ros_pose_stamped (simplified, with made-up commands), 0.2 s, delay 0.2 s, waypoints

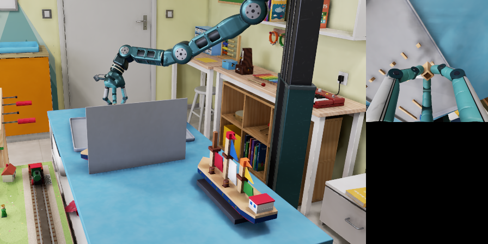R 665 -70 79, 0 -1 -100, -70 -72 0, 19, tips 0 -17 152, 15 9 152, -16 9 152. Base. Camera 289 1635 624, 3 -94 -34, -100 -5 3
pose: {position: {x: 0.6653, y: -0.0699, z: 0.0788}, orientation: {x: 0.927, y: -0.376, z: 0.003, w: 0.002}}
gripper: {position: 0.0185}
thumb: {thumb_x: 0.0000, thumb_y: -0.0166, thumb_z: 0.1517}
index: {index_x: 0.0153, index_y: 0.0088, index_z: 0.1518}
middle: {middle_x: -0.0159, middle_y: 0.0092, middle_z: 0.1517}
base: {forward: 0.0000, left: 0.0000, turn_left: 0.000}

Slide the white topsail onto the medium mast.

pose: {position: {x: 0.6646, y: -0.0699, z: 0.1006}, orientation: {x: 0.927, y: -0.376, z: 0.000, w: -0.002}}
gripper: {position: 0.0041}
thumb: {thumb_x: 0.0000, thumb_y: -0.0078, thumb_z: 0.1477}
index: {index_x: 0.0025, index_y: 0.0017, index_z: 0.1450}
middle: {middle_x: -0.0028, middle_y: 0.0017, middle_z: 0.1446}
